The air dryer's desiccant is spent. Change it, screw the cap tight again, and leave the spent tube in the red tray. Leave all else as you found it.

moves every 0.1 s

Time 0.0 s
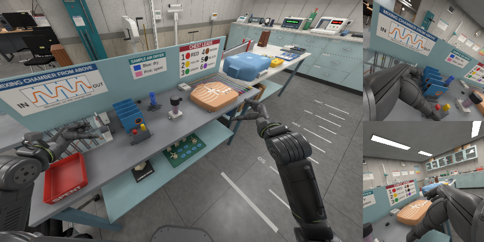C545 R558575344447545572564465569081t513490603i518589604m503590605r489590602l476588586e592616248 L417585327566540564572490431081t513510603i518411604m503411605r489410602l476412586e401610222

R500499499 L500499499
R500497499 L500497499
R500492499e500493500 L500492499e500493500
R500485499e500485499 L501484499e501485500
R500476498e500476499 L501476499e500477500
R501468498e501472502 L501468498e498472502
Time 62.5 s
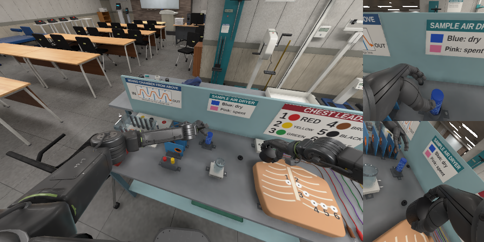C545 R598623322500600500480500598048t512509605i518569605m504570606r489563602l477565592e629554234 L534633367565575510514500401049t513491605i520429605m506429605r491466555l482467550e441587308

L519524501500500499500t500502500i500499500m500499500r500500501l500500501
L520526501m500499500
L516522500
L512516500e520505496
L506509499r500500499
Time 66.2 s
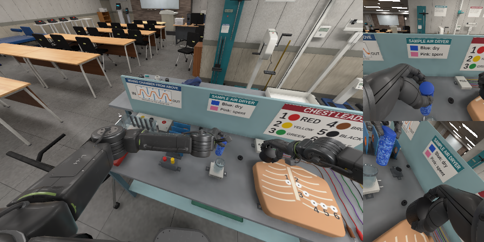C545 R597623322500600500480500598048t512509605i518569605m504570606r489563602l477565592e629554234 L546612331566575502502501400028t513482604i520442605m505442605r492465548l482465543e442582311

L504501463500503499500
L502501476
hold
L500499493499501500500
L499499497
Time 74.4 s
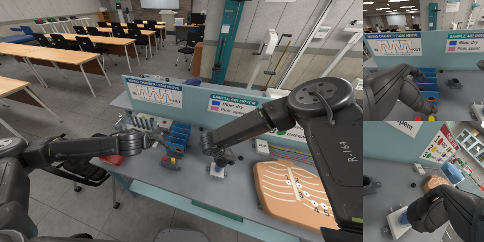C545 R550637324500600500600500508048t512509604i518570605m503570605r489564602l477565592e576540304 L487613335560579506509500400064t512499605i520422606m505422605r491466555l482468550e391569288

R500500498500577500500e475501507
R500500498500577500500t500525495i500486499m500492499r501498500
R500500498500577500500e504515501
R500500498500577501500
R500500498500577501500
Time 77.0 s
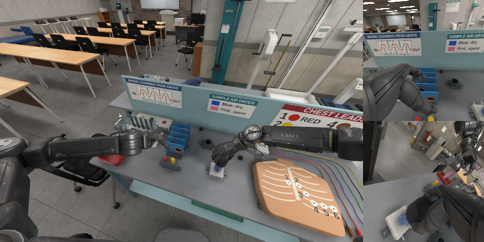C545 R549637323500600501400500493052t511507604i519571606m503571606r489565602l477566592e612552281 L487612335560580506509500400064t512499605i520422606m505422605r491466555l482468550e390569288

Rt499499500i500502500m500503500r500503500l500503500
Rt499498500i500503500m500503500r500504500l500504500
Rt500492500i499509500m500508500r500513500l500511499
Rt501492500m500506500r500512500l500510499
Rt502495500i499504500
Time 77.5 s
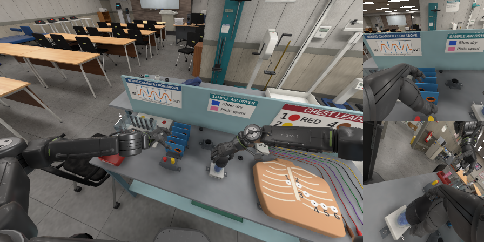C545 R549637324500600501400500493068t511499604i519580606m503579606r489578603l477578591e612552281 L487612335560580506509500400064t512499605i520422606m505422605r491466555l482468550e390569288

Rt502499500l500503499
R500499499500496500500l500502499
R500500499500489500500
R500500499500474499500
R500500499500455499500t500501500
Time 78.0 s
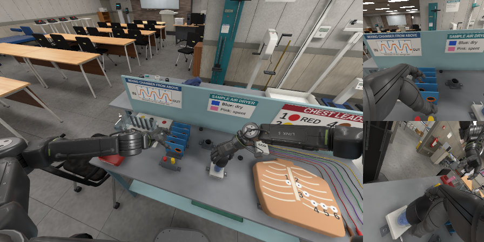C545 R549637324500600501403500477068t512499604i518579606m503579606r489579602l477578591e611553282 L487612335560580506509500400064t512499605i520422606m505422605r491466555l482468550e390569288

R499499499500439499500
R499499499499430500500
R499499499499426500500e451502539
R499499499499425500500e445491539
R499499499500424499500e440480537 Le500501500
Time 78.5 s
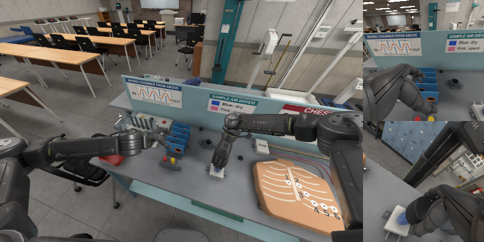C545 R549637323499600501460501408067t512500604i518579606m503580606r489579602l477578591e596555295 L487612335560580506509500400064t512499605i520422606m505422605r491466555l482468550e390569288

R499498499500424499500e436471533 Le501497502
R500498499500424498500e438470527
R501498500500424498500e445470519
R502498500500424498500
R502499500500424498500
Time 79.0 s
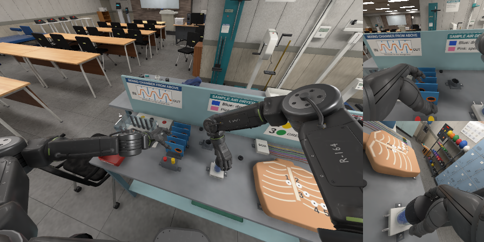C545 R549637323499600501557501418067t512500604i518579606m503580606r489579602l477578591e576544305 L487612335560579506509500400064t512499605i520422606m505422605r491466555l482468550e390568288

R502499499500424498500
R501499499500424499500
R501499499500424499500
R500499499499424499500e499483497
R500499498499425499500e511488495
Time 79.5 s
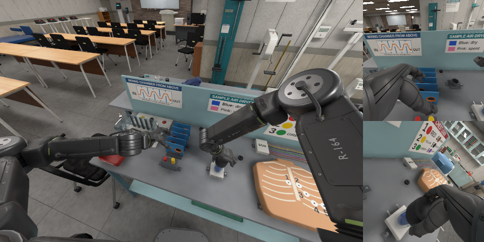C545 R550637324500600501600500496067t512500604i518579606m503580606r489579602l477578591e569536305 L487612335560579506509500400064t512499605i520422606m505422605r491466555l482468550e390568288

R499499498500425500500e524493492
R500499498500425500500e540501488
R499499498500424501500e559510480
R499499498500425500500e574518471
R500500498501425501500e580519461
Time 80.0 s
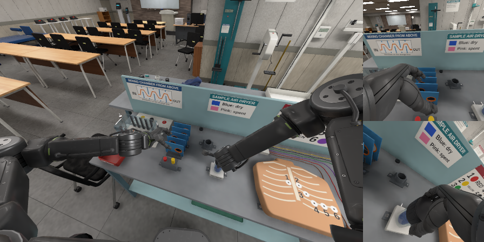C545 R549637324500600498547501588067t512500604i518579606m503580606r489579602l477578591e585536300 L487613335560579506509500400064t512499605i520422606m505422605r491466555l482468550e390568288

R501499498502430501500e573520456
R501499498502440501500e563518456
R501499498502456500500e545515465
R501499499502474500500
hold
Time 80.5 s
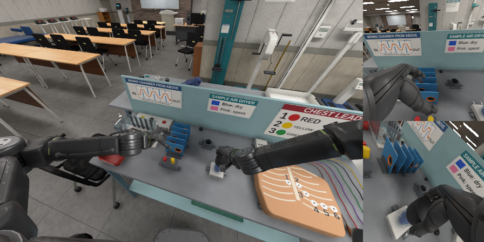C545 R549637324501600500482500598067t512500604i518579606m503580606r489579602l477578591e606542286 L486612335560580506509500400064t512499605i520422606m505422605r491466555l482468550e390568288

hold
hold
hold
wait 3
R501500500
hold
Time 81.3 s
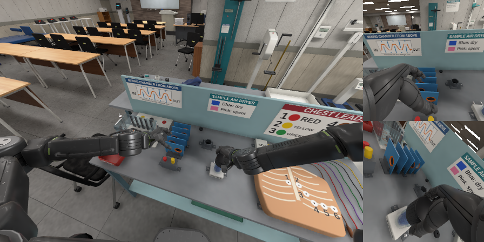C545 R549637324500600501480499598067t512500604i518579606m503580606r489579602l477578591e608543284 L487612335560580506509500400064t512499605i520422606m505422605r491466555l482468550e390568288

hold
R501499499
hold
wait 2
Rt500505500i499497500m500496500r500496500l500495501
hold
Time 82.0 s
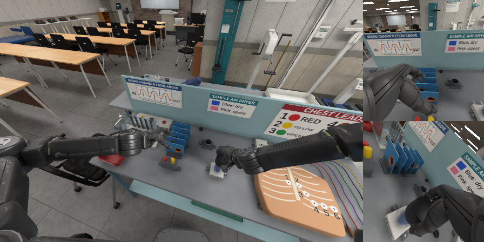C545 R549637324500600501481499598065t513501604i518579606m503579606r489578602l477576591e608543284 L487612335560580506509500400064t512499605i520422606m505422605r491466555l482468550e390568288

Rt500505500i500497500m500495500r500496500l500495500
Rt500505500i500497500m500495500r500496500l499499499
Rt500505500m500495500r500496500l499501499
Rt500505500i500497500m500495500r500496500l499502498
Rt500499500i500497500m500495500r500495500
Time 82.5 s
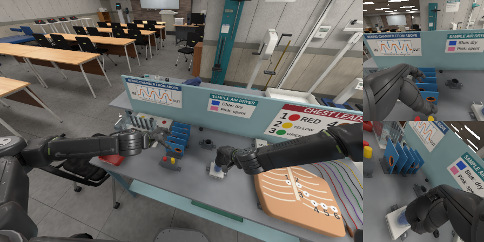C545 R549637324500600501481499598053t512507604i518574606m503571606r489572602l478569593e608543284 L487612335560580506509500400064t512499605i520422606m505422605r491466555l482468550e390568288

Rt500499500m500495499r500495500
Ri500497499m500500499r500495500l499497499
Rr500495500l500495500
Ri500496500m500501500r500495500l500494500
Rt500506500i500498500m500499500r500499500l500499500
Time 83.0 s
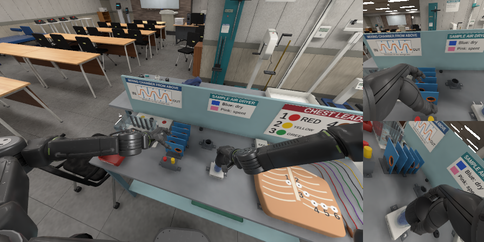C545 R549637324500600501481499598052t512506604i518571605m503570605r490563602l477565591e608543284 L487612335560580506509500400064t512499605i520422606m505422605r491466555l482468550e390568288

Rt501515499i500493500m500496500
Rt501522497i500489499m500494499
R500500499500504500500t502523497i500487499m500493499e501505500
R500500499500511500500t502524496i499485498m501491498r500499500l500499500e502511500
R499500499500526501500e501528501
R500500499500545501500m500492499e494538507
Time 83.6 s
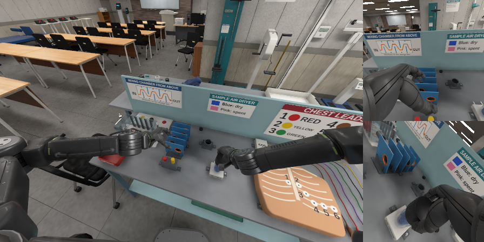C545 R549637324500600501491499600049t512508604i518570605m503569605r489563602l477565591e608546284 L487612335560580506509500400064t512499605i520422606m505422605r491466555l482468550e390568288

R500500499499560500500m500492499e480533521
R499501498499570500500e449502543 Le500500500
R499501498499574500500e426472553
R500500499500576499500e415461550
R501500499501576498500e419464538
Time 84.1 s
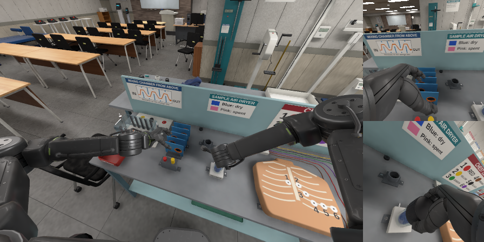C545 R549638324498600499577502564048t511509604i518570605m503569605r489563602l477565591e591546298 L487613335560580506509500400064t512499605i520422606m505422605r491466555l482468550e390568288

R501499499501577498500e428471526
R501499499500577498500e441478517
R501499499500577499500e459492511
R500499499500577500500
R500500499501577500500e494510503
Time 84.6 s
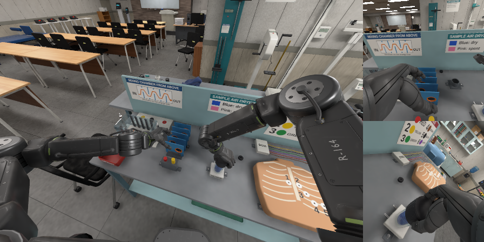C545 R550637323500600500595500467048t512508604i518570605m503569605r489563602l477565591e571539305 L487612335560579506509500400064t512499605i520422606m505422605r491466555l482468550e391568288

R500500499500577500500e503513501
R500500499500576500500
R501500499500576500500t504524496
R501500499500576501500
R501500499500576501500
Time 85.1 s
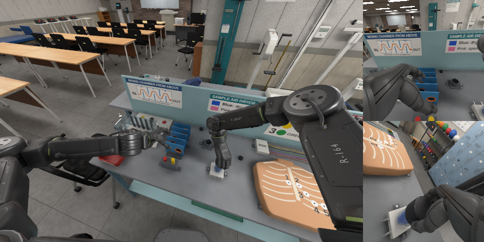C545 R549638323500600501522501402048t513508604i518570605m503568605r489563602l477565591e576545304 L487612335560579506509500400064t512499605i520422606m505422605r491466555l482468550e390568288

R502500499500577501500
R501500499500577500500e554515475
R501500498500577500500e564523466
R502500498500577501500t501524496e565523459
R502500498500577501500
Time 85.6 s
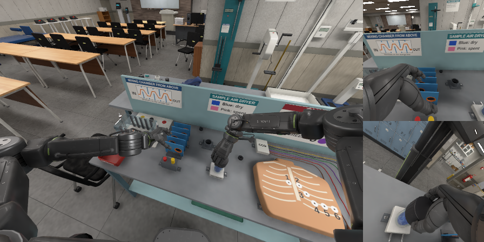C545 R549637323501600501428501430048t512508604i517569605m503568605r489563602l477565591e597550294 L487612335560579506509500400064t512499605i520422606m505422605r491466555l482468550e390568288

R502500498500571501500e550510457 Le502501501
R501500499500561501500
R501499499500545502500
R501499499500527501500
hold
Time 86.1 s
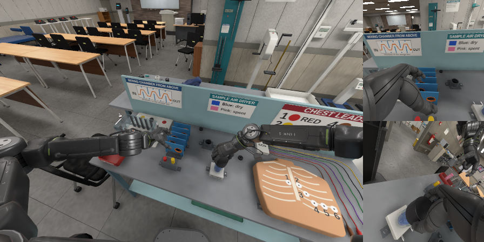C545 R549638324500600500401500488048t511508604i518570605m503569605r489563602l477565591e611552282 L487612335560579506509500400064t512499605i520422606m505422605r491466555l482468550e390569288

hold
R500500498501502500500t505524496
hold
hold
hold
hold
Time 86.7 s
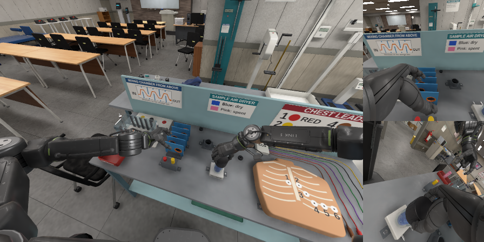C545 R549638323500600500400500493050t512508604i518571605m502569605r489563602l477565591e611551281 L487612335560580506509500400064t512499605i520422606m505422605r491466555l482468550e390569288

Rt502512499i500493499m500496499
Rt499500500i500500501m500499500
Rt500499500i500501500m500501500r500501500l500501500
Rt500499500i500501500m500502500r500502500l500502500
Rt501498500i500502500m500502500r500503500l500503500
Rt501498500i500502500m500503500r500504500l500504500
Rt501492500i500508500m501508500r500513500l501509500
R500499499i500506500r500514500l500513498
Rt500496500l500509498
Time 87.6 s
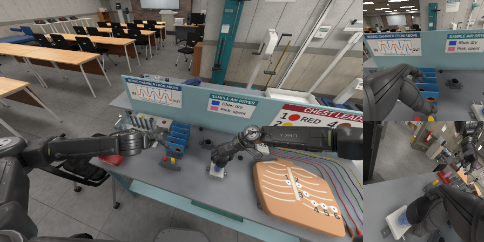C545 R549638323500600500400500493066t512500604i518578605m503578605r489576603l477577591e611552281 L487612335560580506509500400064t512499605i520422606m505422605r491466555l482468550e390569288

Rr500504499
R500499499500496500500
R500499499500489500500
R500500499500474500500t501500500
R500500499500455500500
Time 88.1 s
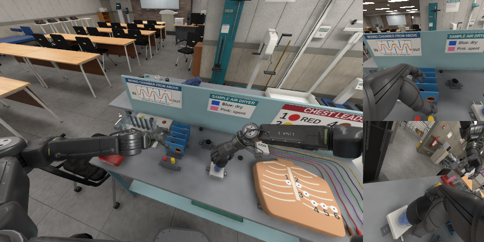C545 R549638323500600501403500477067t512499604i518579605m503579605r489580602l477580590e610552282 L487612335560580506509500400064t512499605i520422606m505422605r491466555l482468550e390569288

R499500499500439500500
R499499500500430500500
R499499500500426500500
R499499499499425499500e447494537
R499499499499424499500e441483537
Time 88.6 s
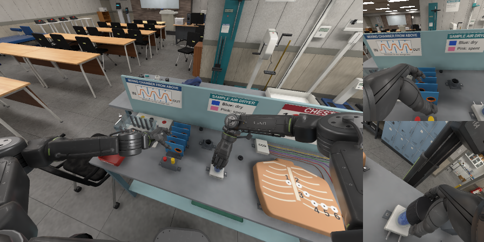C545 R549638323499600501460501408067t513499604i518579605m503579605r489580602l477580590e596556294 L487612335560580506509500400064t512499605i520422606m505422605r491466555l482468550e390569288

R499498499500424499500e436472534
R500497499500424499500e439468527
R501498500500424498500e442467520
R502498500500424498500
R502499499500424498500
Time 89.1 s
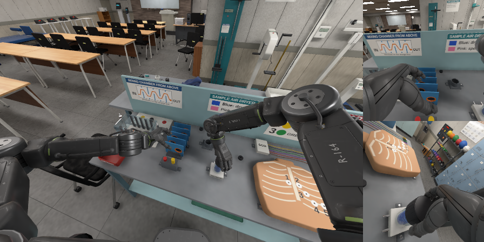C545 R549638323499600501549501413067t513499604i518579605m503579605r489580602l477580590e575544305 L487612335560579506509500400064t512499605i520422606m505422605r491466555l482468550e390569288

R502499499500424499500
R501499499500424499500
R501499499500424499500
R500499499500424499500e502485497
R500499498500424499500e511488495
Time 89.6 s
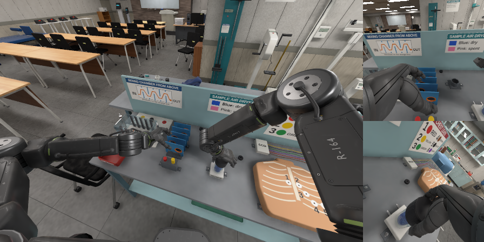C545 R550638324500600500600500506067t513499604i518579605m503579605r489580602l477580590e569536305 L487612335560579506509500400064t512499605i520422606m505422605r491466555l482468550e390569288

R500499498500425500500e527495492
R500499498500425500500e544503487
R499499498500425500500e562511480
R499499498501425501500e575517470
R500499498501425501500e580520460
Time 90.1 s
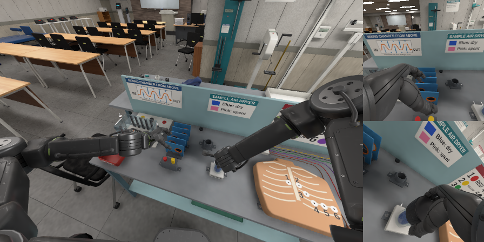C545 R549638324500600499547501588067t513499604i518579605m503579605r489580602l477580590e585537300 L487612335560579506509500400064t512499605i520422606m505422605r491466555l482468550e390569288

R501499498501430501500e574519455
R501499498502440500500e562519456
R502499498502456500500e545515464
R502499499502473500500
hold
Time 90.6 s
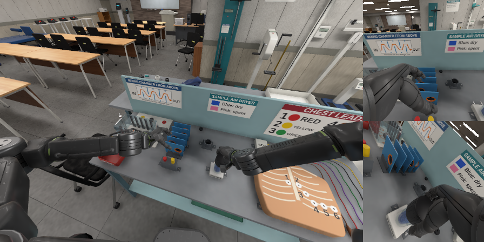C545 R549638323501600500482500598067t513499604i518579605m503579605r489580602l477580590e607543286 L487612335560580506509500400064t512499605i520422606m505422605r491466555l482468550e390569288

hold
R500499500500499501500
hold
hold
hold
Rt500506500i500495500m500495500r500494500l500496502
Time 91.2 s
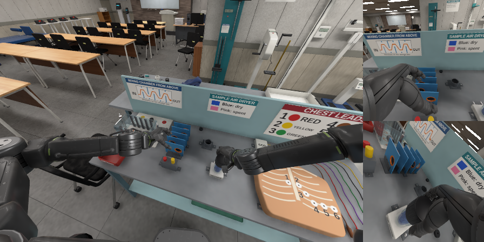C545 R549638323500600500480500598067t513499604i518579605m503579605r489580602l477580590e608543284 L487612335560580506509500400064t512499605i520422606m505422605r491466555l482468550e390569288

R500500499
Rt500506500i500495500m500495500r500494500l500496501
Rt500505500i500495500m500495500r500494500l500495501
Rt500505500i500495500m500495500r500495500l500494500
Rt500505500i500499500m500495500r500495500l500494500
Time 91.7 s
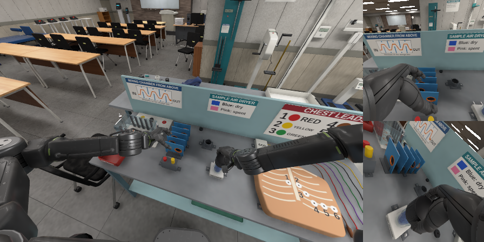C545 R549638324500600500480500598052t513507604i518572605m503571605r489570602l477572592e608544284 L487612335560580506509500400064t512499605i520422606m505422605r491466555l482468550e390569288

Rt499500500m500499500r500496500l500496500
Rt500509500i500495500m500498500
Rt501517498i500490499m500496499
Rt502524496i500487499m500494499
R500499499500504500500t502522496m500493499
R500499499500511500500t502523496i499485499m500491499r500498500l500498500e501511500
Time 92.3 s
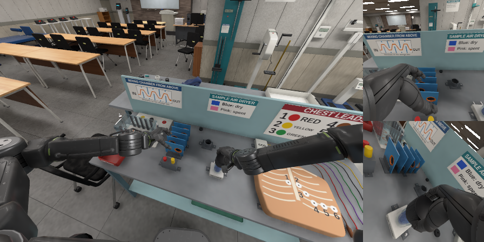C545 R549638323500600500482500598048t513510604i518571605m503571605r489566602l477568592e608544284 L487612335560580506509500400064t512499605i520422606m505422605r491466555l482468550e390569288

R499499500500526500500e501528501
R500500500500546500500e495540507
R500500499500561500500e478534522
R499501498499570500500e448502543 Le500501500
R499500498500574500500e423473554
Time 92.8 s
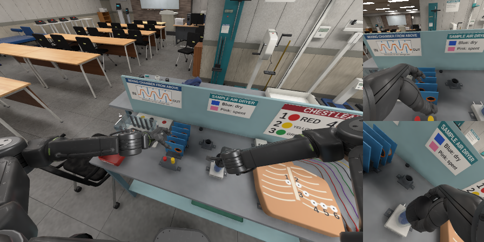C545 R549638324499600499546501589048t512510605i517571605m503570605r489565602l477566592e603553290 L487612335560580506509500400064t512499605i520422606m505422605r491466555l482468550e390569288

R500500499500576499500e416461550
R501500499501577498500e417463539
R501499498500577498500e426471527
R502499499500577498500e441478517
R501499499501577499500e462492510
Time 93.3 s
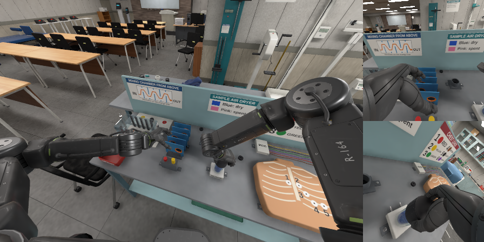C545 R550638323500600500600500507048t513509605i518570606m503569605r489565602l477566592e576540304 L487613335560579506509500400064t512499605i520422606m505422605r491466555l482468550e391569288

R501500499501577500500
R501500499501577500500i500487499m501494499e494511503
R501500499500576500500e503513501
R501500499500576500500
R501500499500576501500
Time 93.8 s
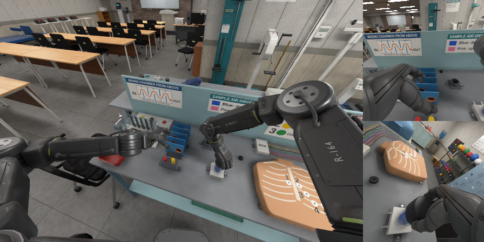C545 R550638323501600501566500425048t513509605i518570606m503569605r489565602l477566592e572543305 L487612335560579506509500400064t512499605i520422606m505422605r491466555l482468550e391569288

R502500499500576501500
R502500499500576501500
R502500498500576501500
R501500498500577501500e553515476
R501500498500577501500e563523465 Le501501501
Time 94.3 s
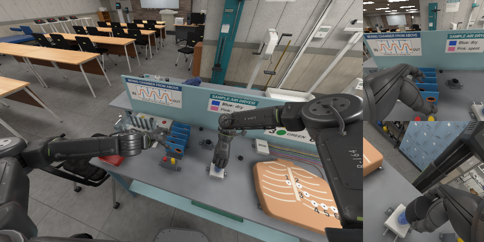C545 R549638323501600501462501408048t512509605i518570606m503569605r489565602l477566592e587547300 L487612335560579506509500400064t512499605i520422606m505422605r491466555l482468550e390569287

R502500498500577501500e566524457
R502500498500577501500
R502500498500571501500e549510458
R501500498500561501500t505525495i498487498
R500499498500545502500
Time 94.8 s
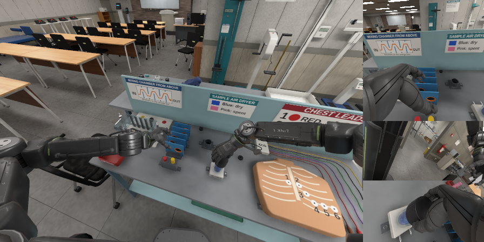C545 R549638324501600500405501469048t511509604i518570606m503570605r489565602l477566592e608553285 L487612335560579506509500400064t512499605i520422606m505422605r491466555l482468550e390569288

R500499498500528501500
hold
hold
hold
hold
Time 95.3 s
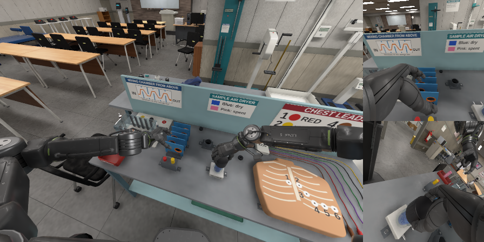C545 R549638323500600500400500493049t512509604i517571605m503570606r489565602l477566592e611551281 L487612335560580506509500400064t512499605i520422606m505422605r491466555l482468550e390569288

hold
Rt502512499i500493500m500496500
Rt500499500i500499500m500499500
Ri500501500m500501500r500501500l500501500
Rt500499500i500502500m500502500r500502500l500502500
Rt501499500i500502500m500503500r500503500l500503500
Rt501498500i500503500m500503500r500504500l500504500
Rt501491500i500508500m501508500r500512500l500511498
Rm501506500r500512500l500511498
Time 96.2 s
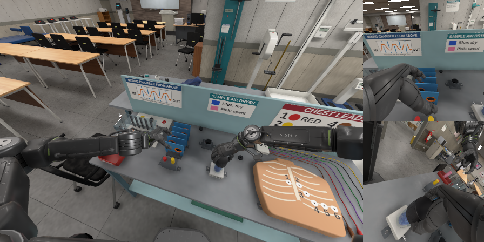C545 R549638323500600500400500493059t512504605i517576605m503575606r489571602l477573591e611551281 L487612335560580506509500400064t512499605i520422606m505422605r491466555l482468550e390569288

Rt500495500i500503500
hold
R500500499500496500500
R500500499500488500500t500501500
R500500499500473500500
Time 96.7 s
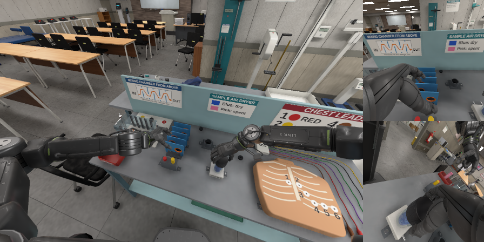C545 R549638323500600500401500489068t512499604i517579605m503579606r489579602l477580590e611552282 L487612335560580506509500400064t512499605i520422606m505422605r491466555l482468550e390569288

R500500499500455500500
R500499499500440500500
R499499500500430500500
R499499500500426500500
R499499499500425500500e448496537
